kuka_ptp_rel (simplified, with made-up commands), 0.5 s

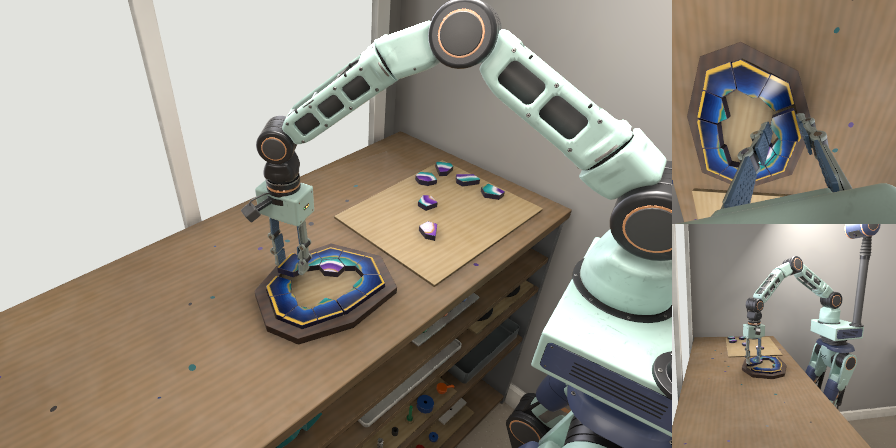R joints -3 53 19 79 -20 52 -70, 600 147 64, 0 -1 -100, 99 14 -1, 45. Torso joints 433. Base. Camera 41 708 754, 49 -63 -61, -79 -61 -1

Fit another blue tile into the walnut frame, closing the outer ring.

PTP_REL {A1 -0.22, A2 0.75, A3 -0.18, A4 -0.21, A5 -0.17, A6 -0.54, A7 0.17}
GRIP(39.3)
